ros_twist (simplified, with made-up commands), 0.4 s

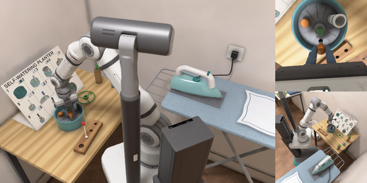R 471 279 113, -3 -2 -100, 8 -100 2, 22. Base. Camera -537 329 1107, 68 -29 -67, -40 -91 -1

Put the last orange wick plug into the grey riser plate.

twist: {linear: {x: 0.002, y: 0.000, z: -0.068}, angular: {x: 0.00, y: 0.00, z: 0.00}}
gripper: {position: 0.000}
cmd_vel: {linear: {x: 0.000, y: 0.000}, angular: {z: 0.000}}
